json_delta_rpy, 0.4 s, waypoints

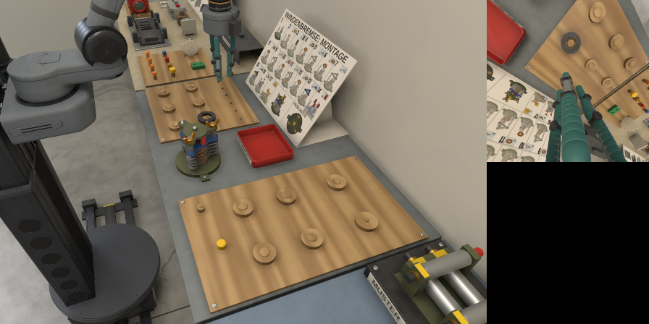R 544 54 1002, -1 0 -100, -100 8 1, 34. Base. Camera 247 -908 1549, 27 68 -68, 94 -35 1

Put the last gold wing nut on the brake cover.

{"arm": {"position": {"x": 65.1, "y": 139.9, "z": -41.3}, "rotation": {"roll": 0.5, "pitch": -0.2, "yaw": 13.2}}}
